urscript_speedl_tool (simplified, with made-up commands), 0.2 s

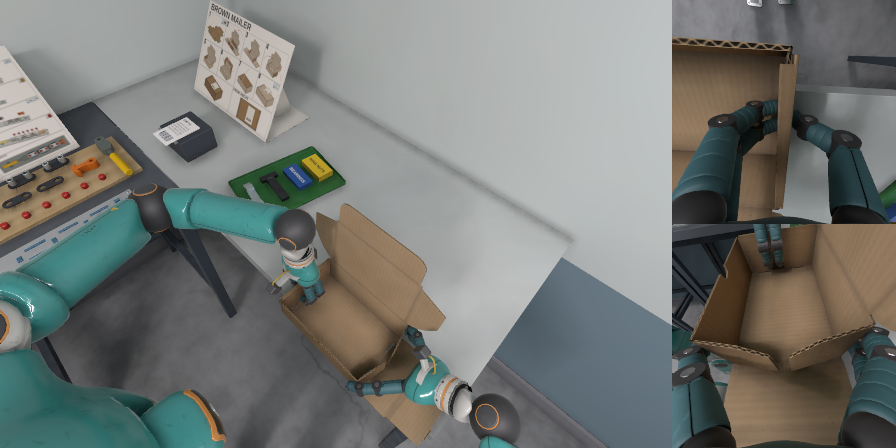R 103 719 224, -62 52 58, 71 7 70, 126, tips 0 -88 138, 12 82 142, -12 79 143. L -59 732 365, 1 100 0, -71 1 70, 4, tips 0 10 143, 12 -10 145, -12 -11 145. Base. Camera 759, 2 80 61, 100 -2 0

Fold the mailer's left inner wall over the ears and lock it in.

right: speedl(in_tool([0.000, 0.000, 0.000, 0.00, 0.00, 0.00]), a=5)
right: rq_move(28)
right: set_thumb([0.000, 0.083, 0.028])
right: set_index([0.000, -0.071, 0.022])
right: set_middle([0.000, -0.073, 0.020])
left: speedl(in_tool([-0.003, -0.002, 0.030, 0.00, 0.00, 0.00]), a=5)
left: rq_move(255)
left: set_thumb([0.000, -0.007, -0.004])
left: set_index([0.000, 0.000, 0.000])
left: set_middle([0.000, 0.010, -0.004])
set_base([0.000, 0.000, 0.00])
